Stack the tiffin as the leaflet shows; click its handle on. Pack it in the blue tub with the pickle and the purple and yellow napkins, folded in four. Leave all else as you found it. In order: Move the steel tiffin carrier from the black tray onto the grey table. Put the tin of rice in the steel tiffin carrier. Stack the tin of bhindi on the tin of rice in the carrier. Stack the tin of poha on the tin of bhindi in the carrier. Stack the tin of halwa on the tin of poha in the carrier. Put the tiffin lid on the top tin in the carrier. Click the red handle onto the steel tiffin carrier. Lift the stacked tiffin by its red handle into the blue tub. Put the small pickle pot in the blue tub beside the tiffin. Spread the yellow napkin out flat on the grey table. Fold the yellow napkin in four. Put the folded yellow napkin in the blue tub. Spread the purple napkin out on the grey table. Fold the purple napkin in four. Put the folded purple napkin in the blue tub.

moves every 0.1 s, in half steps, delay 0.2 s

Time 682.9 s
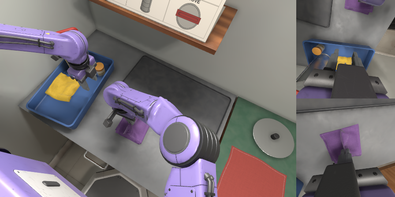C563 R491686314520597489586477455003e524583268 L448656345500600500456500410044e372572323

R497504503 Le507486504
R493508504e496514499
R485518508e493532498
R480526509502500501500e497546497
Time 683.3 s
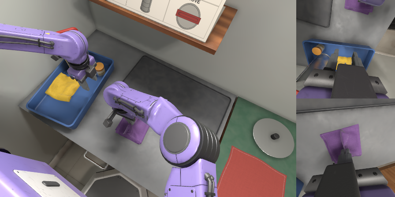C563 R491686315520597489586477455003e524584268 L448656345500600500456500410044e372572323

R478530511e493554496
R476530512503500503500e494552493
R478530511503500503500e492548492
R480528511503500505500e494542491
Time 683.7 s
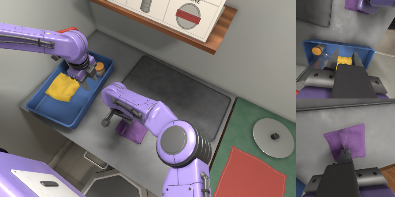C563 R488690316519598489586478455003e523590268 L448656345500600500456500410044e373571324

R485524508e496534491
R489518507503500503500e498526492
hold
hold
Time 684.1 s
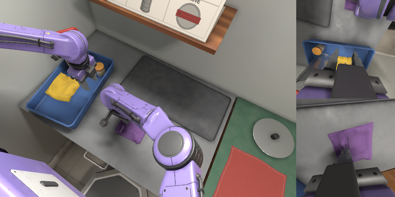C563 R484695318516598491587481454003e521598266 L448656345500600500456500410044e373571324

hold
hold
R496500501500500502525
R494500501503500503500e508508498
R490500502503500505500e511512495
